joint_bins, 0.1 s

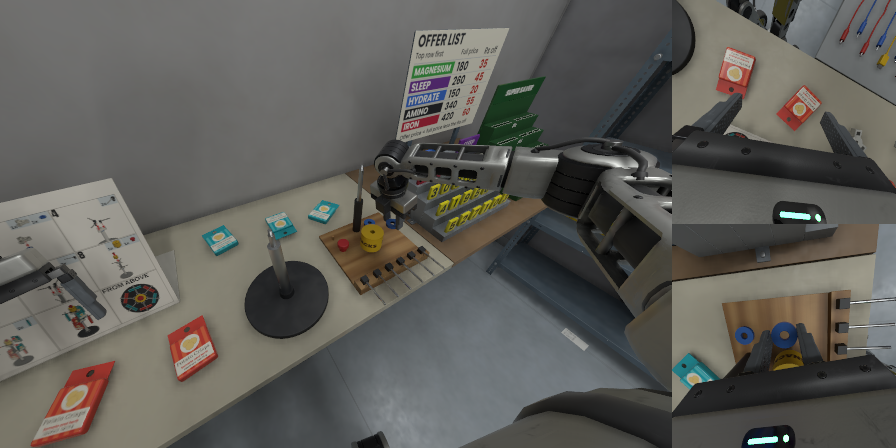R joints 82 45 -95 83 -109 84 110, 525 -303 85, 10 -24 -97, -93 -37 -1, 34. L joints 91 72 -96 98 -69 99 -123, 353 346 163, -36 -21 -91, -50 87 0, 110. Torso joints 443. Base. Head -16 43. Camera 120 -23 502, 71 -20 -68, -27 -96 0

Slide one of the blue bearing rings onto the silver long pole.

134 127 125 140 132 130 124 57 127 128 127 128 127 126 127 255 131 128 128 128 128 128
